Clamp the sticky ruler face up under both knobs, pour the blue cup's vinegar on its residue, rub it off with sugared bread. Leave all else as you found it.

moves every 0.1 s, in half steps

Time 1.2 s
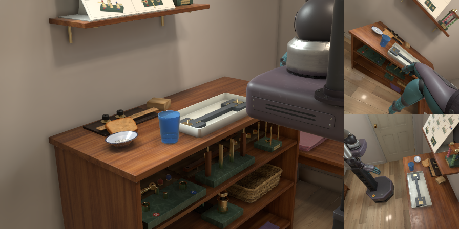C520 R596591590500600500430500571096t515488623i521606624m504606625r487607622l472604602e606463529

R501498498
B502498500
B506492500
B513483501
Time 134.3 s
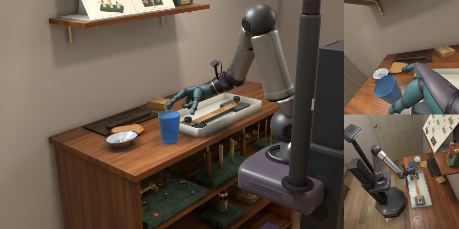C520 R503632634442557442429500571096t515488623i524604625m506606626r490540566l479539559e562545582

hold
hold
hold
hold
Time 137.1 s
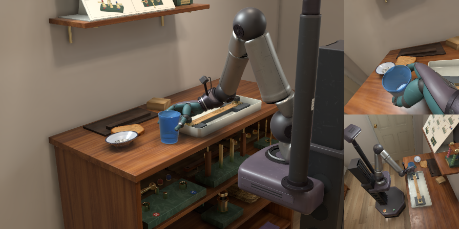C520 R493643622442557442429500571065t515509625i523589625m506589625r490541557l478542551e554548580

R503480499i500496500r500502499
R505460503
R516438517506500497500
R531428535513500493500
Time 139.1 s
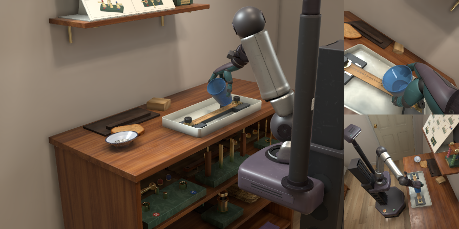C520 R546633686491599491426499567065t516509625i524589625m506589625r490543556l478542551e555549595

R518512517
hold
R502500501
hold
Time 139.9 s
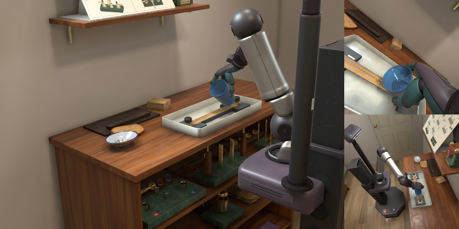C520 R548634688499600499426500567065t516509625i524589625m506589625r490543556l478542551e555549593

R494488490530500473500
R496492491527500476500t501513499i499495500
R497496494523500478500
R500500500517500484500
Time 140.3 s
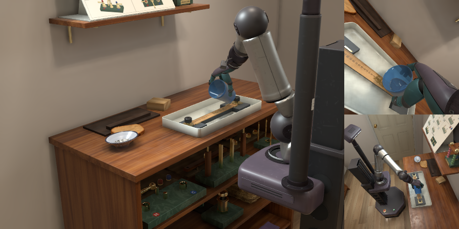C520 R548633687513598514426500567065t516509625i523589625m506589625r490543556l478542551e556548582

R506504506513500489500
R510504510509500491500
R513506509508500493500
R512506511508500493500
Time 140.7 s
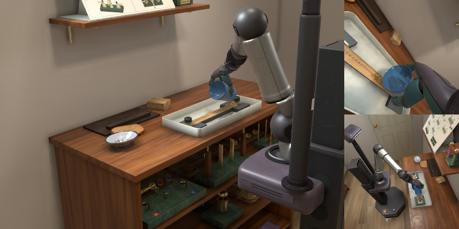C520 R549634689521595523426500567065t517509625i523589625m506589625r490543556l478542551e555548581

R513506509508500493500
R514504512508500493500t499513499i500495501
R514504512508500493500
R514500512508500493500
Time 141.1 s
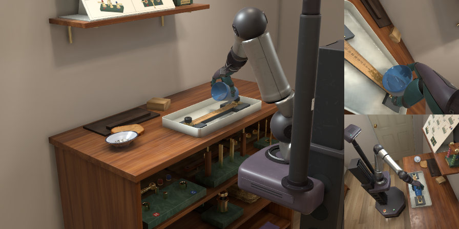C520 R551635691525593527426500567065t516509625i523589625m506589625r490543556l478542551e555548582

R512496511508500493500
R510494510508500493500
R510494510508500493500
R512498511508500493500
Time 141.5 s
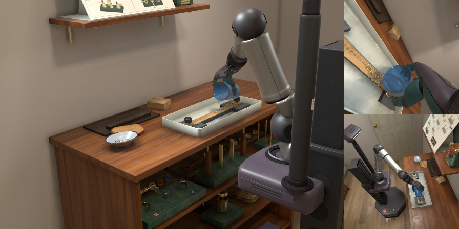C520 R553634694529590532426500567065t516509625i523589626m506589625r490543556l478542551e554548582

R512500511508500493500
R512502511508500493500
R513504509508500493500
R513504509508500493500
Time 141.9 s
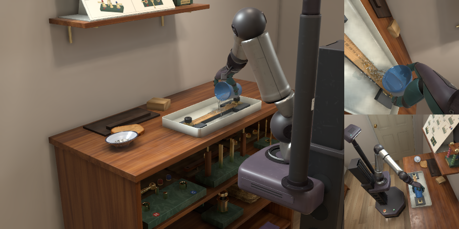C520 R555635696533587536426500567065t516509625i523589626m506589625r490543556l478542551e554548583

R513504509508500493500
R510504510508500493500
R512504511508500493500
R512500511508500493500
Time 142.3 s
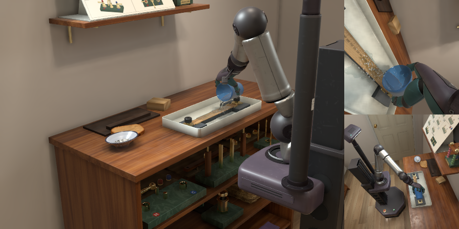C520 R557635698537584541426500567065t516509625i523589626m506589625r490543556l478542551e555548584

R513498509508500493500
R511496508508500493500t498513499m501492499
R511496508509500491500
R502494501512500490500
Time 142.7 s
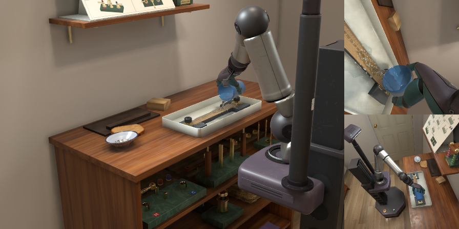C520 R559635700541580545426500567065t515509624i523589626m507589625r490543556l478542551e557547585

R493494492514500487500
R486494484516500486500
R484494480516500486500t501513499
R485492478516500486500
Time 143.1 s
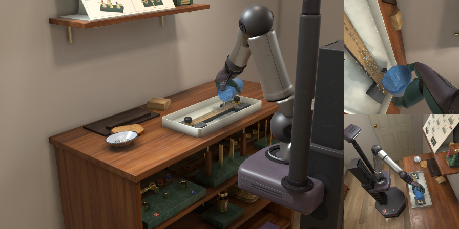C520 R557634698547572552426500567065t515509624i524589626m507589625r490543556l478542551e560546582

R484488480514500487500
R487486482510500490500e471510466
R490486485
R496490491495500504500
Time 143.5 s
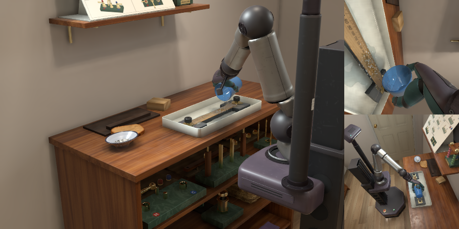C520 R555632695551565556426500567065t515509624i524589626m507589625r490543556l478542551e558547576

R501492498486500513500
R506494506477500522500t501514499m499492499
R507494508472500526500
R510498510469500529500
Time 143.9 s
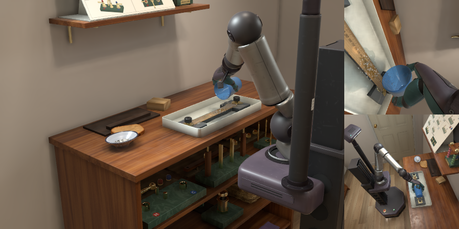C520 R554631695545574550426500567065t515509624i524589626m507589625r490543556l478542551e549550575

R512500511466500529500
R514502512465500531500
R515502510468500530500
R511500508478500520500
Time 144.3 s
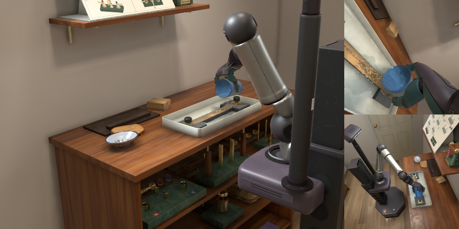C520 R555632696530589533426500567065t516509624i523589626m506589625r490543556l478542551e548551584

R507498504490500510500
hold
hold
hold
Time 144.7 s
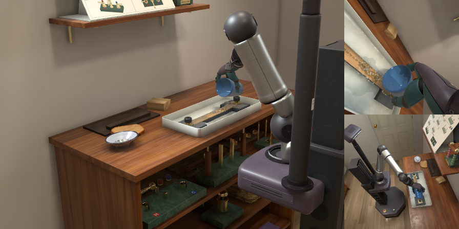C520 R556632697524593526426500567065t516509624i523589626m506589625r490543556l478542551e549551587

hold
R495490488499500506500
R485478476496498512500
R470462454492498523500
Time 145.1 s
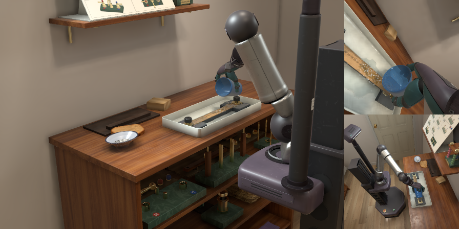C520 R555631695521594526426498567065t516509624i523589626m506589625r490543556l478542551e550550585

R455450435489496533500
R441446416484496543500
R432452402476494549500
R426464397471494550500
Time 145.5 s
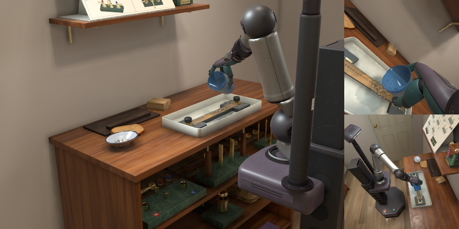C520 R544622682498598518426487566065t516509624i523589626m506589625r490543556l478542551e561546575

R422478392467494548500
R420490391464494546500e506504455
R417498392460494545500e506504463
R419504393457494543500e511500474
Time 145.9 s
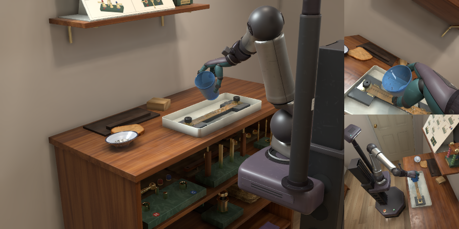C520 R529620662469595496428479567065t516509624i523589626m506589625r490543556l478542551e564546566

R418510395453496541500e516498483
R418520395452494535500e525494495
R419530398449494532500e539490512
R427540407453494525500e554484536
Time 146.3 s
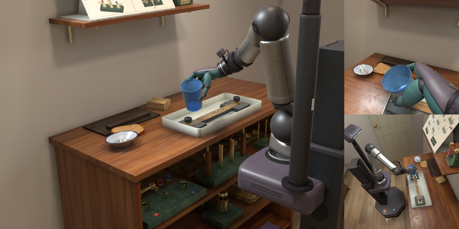C520 R513622642450581469430484570065t516509624i523589626m506589625r490543556l478542551e567545564

R435544418456496519500e544484549
R442548426460496515500e496494541
R445556430462496511500e441510530
R452562441468496508500
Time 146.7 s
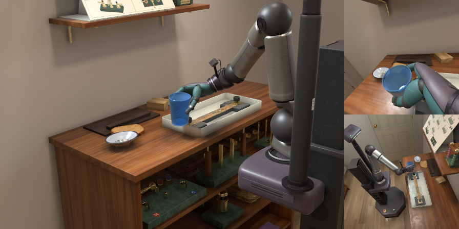C520 R501630627443564449430495571065t516509624i523589626m506589625r490543556l478542551e568544571

R467566460478498507500
R485560478
R498548492495500502500
R501532498t500507500i499497500m500495500
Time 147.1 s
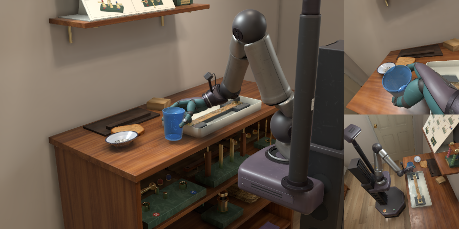C520 R496640621442558442429500571065t516509624i523589626m506589625r490543556l478542551e552549574

R503518499t500501500i500499500m500499500
Rt500498500i500502500m500502500
Rt500496500i500504500m500504500
Rt500489500i500510500m500509500r500499502l500499501
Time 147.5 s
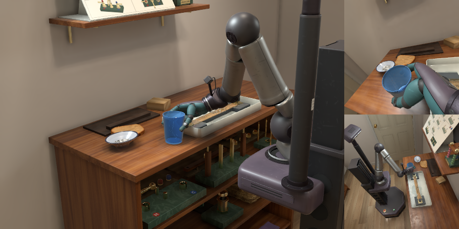C520 R496643621442557442429500571070t515506624i523591626m506591625r490543556l478542551e549551575

Rt500486500i500510500m500511500r500498504l501498503
Rt500490500i500506500m500507501r500497505l501498506
Ri501500500r500499506l501498504
Rt500501500i500498500m500499500l500500502
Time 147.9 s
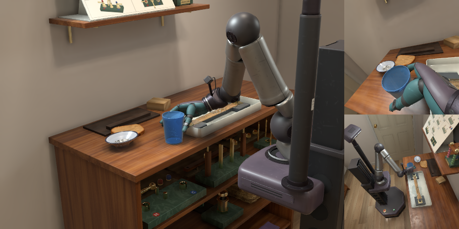C520 R496643621442557442429500571092t515493625i523600626m506600626r490540561l479539556e549551575

Rr500501503l500500502
Rr500500502
Rr500500502l501499502
Rl500500502
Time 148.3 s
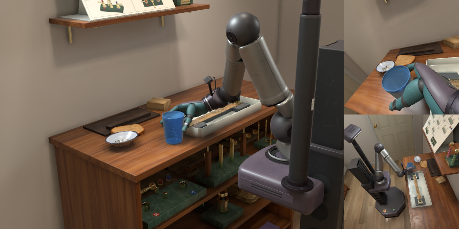C520 R496643621442557442429500571089t515495625i523599626m506599625r490541564l478539558e549551575

Rr500499501
Rr500499501l500500501
hold
R506492506
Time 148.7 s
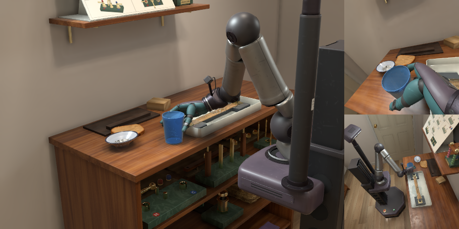C520 R496643621442557442429500571089t515495625i523599626m506599625r490540566l478539559e549551575

R516476513
R529454527e544480499
R541430538e567472497
R548416546
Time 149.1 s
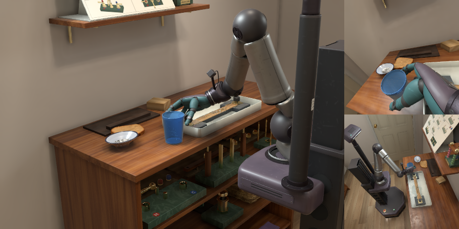C520 R500637625442557442429500571089t515495625i523599626m506599625r490540566l478539559e555548575

R552412551
R548420546
R537438536
R524458522
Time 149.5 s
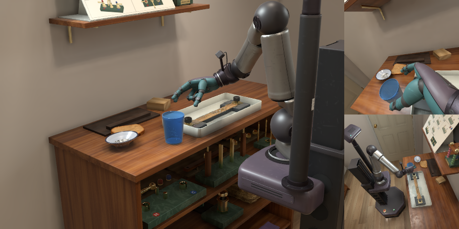C520 R508622633442557442429500571089t515495625i523599626m506599625r490540566l478539559e570543575

hold
R505492503
hold
hold
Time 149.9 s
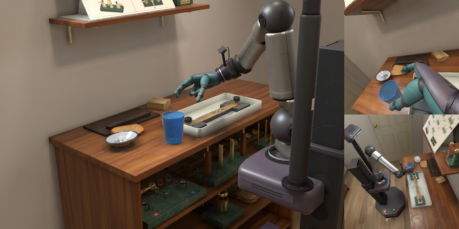C520 R510620634442557442429500571089t515495625i523599626m506599625r490540566l478539559e573543575

Ri500501500
Rt499498500i498502500m499486498
Rt499496499i495504499m499465487
Rt500494499i493505499m500449465
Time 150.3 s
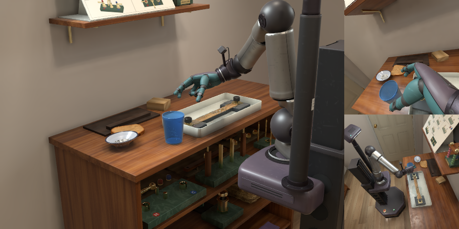C520 R510620634442557442429500571085t515493624i521601625m505584622r490540566l478539559e573543575

Ri494505498m501461457
Rm501479466
hold
Rt500499500m500498493
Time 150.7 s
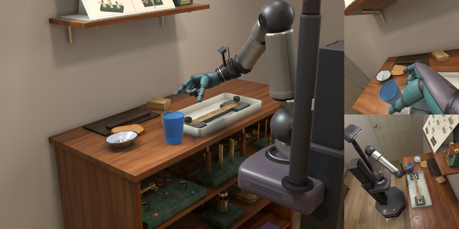C520 R510620634442557442429500571071t515489623i516604624m506544580r490540566l478539559e573543575

Rm500500495
hold
R502498501
R497498505504500500500
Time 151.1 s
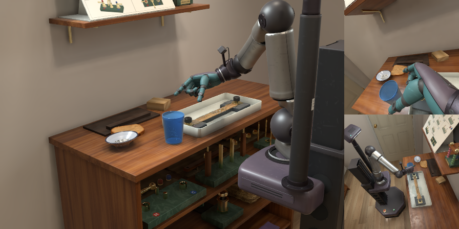C520 R510620634442557442429500571071t515488623i515604624m506544574r490540566l478539559e573543575

R486500513511502501500
R474500523518504501500e491502500
R460502533526506498500e492502502
R447500544535508498500e493502505
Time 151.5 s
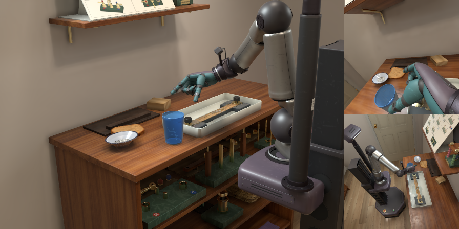C520 R506620637441561447430495571071t515488623i515604624m506544574r490540566l478539559e571543575

R436498552542510498500e488502505
R425498555545512497500e487504507
R417496558548514496500e486504509
R411496557548516494500e484504512
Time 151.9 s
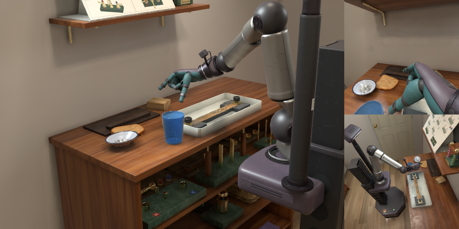C520 R492621648440575470434476572071t515488623i515604624m506544574r490540566l478539559e568544577

R409496551549516490500e484504514
R409498542545518488500e484504514
R412500532541520483500e483504516
R419506520534522479500e482504517
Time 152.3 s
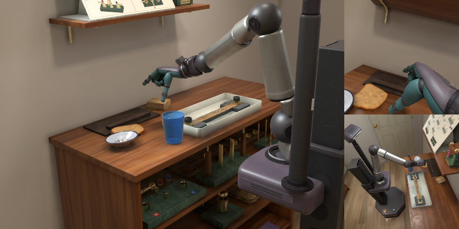C520 R478621657444582495439462569071t515488623i515604624m506544574r490540566l478539559e565545579

R426514506527520476500e481506519
R437522491519518474500e482506520
R447528476512514470500
R457532461504512468500
